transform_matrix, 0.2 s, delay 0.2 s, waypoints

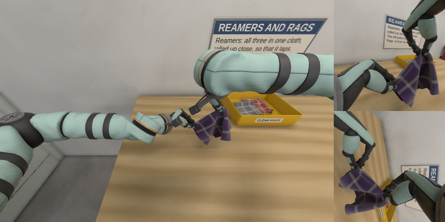R 492 -172 238, 0 -55 -84, 99 12 -7, 0, tips 13 30 104, 18 41 105, 4 44 104. L 492 -96 160, 0 -81 -59, -99 8 -11, 0, tips 13 -30 105, 19 -41 105, 3 -42 102. Base. Head 0 30. Camera 174 0 490, 77 0 -64, 0 -100 0
right matrix: -0.137 0.991 0.001 0.492 0.830 0.115 -0.546 -0.172 -0.541 -0.074 -0.838 0.238; gripper: 0.000; thumb: 0.013 0.030 0.104; index: 0.018 0.041 0.105; middle: 0.004 0.044 0.104
left matrix: -0.135 -0.991 -0.005 0.492 -0.587 0.083 -0.806 -0.096 0.799 -0.106 -0.592 0.160; gripper: 0.000; thumb: 0.013 -0.030 0.105; index: 0.019 -0.041 0.105; middle: 0.003 -0.042 0.102
base: 0.000 0.000 0.000
head: 0.001 0.522

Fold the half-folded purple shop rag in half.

right matrix: -0.144 0.990 0.002 0.494 0.928 0.136 -0.347 -0.174 -0.344 -0.048 -0.938 0.236; thumb: 0.016 0.058 0.091; index: 0.015 0.021 0.094; middle: 0.004 0.037 0.101
left matrix: -0.136 -0.991 -0.007 0.492 -0.768 0.110 -0.631 -0.081 0.625 -0.081 -0.776 0.180; thumb: 0.017 -0.060 0.090; index: 0.014 -0.021 0.094; middle: 0.004 -0.040 0.101
head: 0.001 0.520
